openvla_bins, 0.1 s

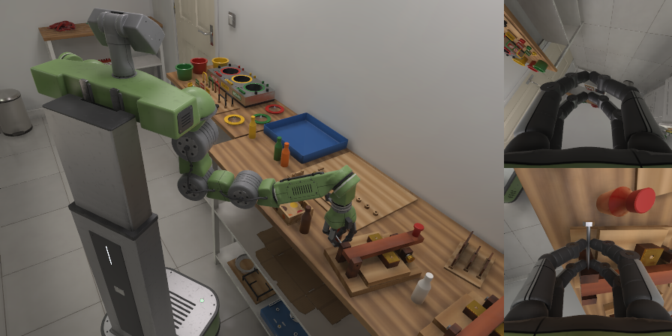R 284 231 1167, 11 77 63, 93 -30 21, 2, tips 19 -8 147, 18 10 147, -18 9 147, -18 -9 147. L -710 -361 1620, -6 15 99, -86 49 -12, 0, tips 18 8 146, 18 -5 146, -18 -6 146, -18 7 146. Base. Camera 961, 4 -80 -59

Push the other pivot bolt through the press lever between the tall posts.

128 128 128 128 128 128 0 128 127 129 128 130 129 128 130 129 128 127 128 128 128 128 128 128 128 0 128 128 128 128 128 128 128 128 128 128 128 128 128 128 128
